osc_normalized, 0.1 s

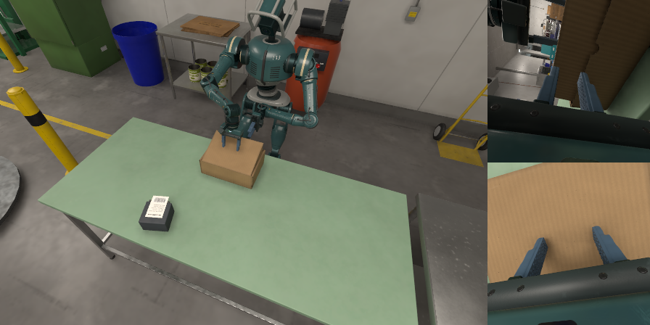R 587 -20 976, 16 0 -99, 0 -100 0, 70. L 435 32 965, 99 -1 -11, -11 -2 -99, 30. Base. Camera 1429 353 1857, -64 -23 -74, -36 93 2

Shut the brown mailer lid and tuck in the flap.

[0.000, 0.000, -0.013, 0.000, 0.007, -0.001, -0.27, 0.000, 0.000, 0.000, 0.000, 0.000, 0.000, 0.45, 0.000, 0.000, 0.000]
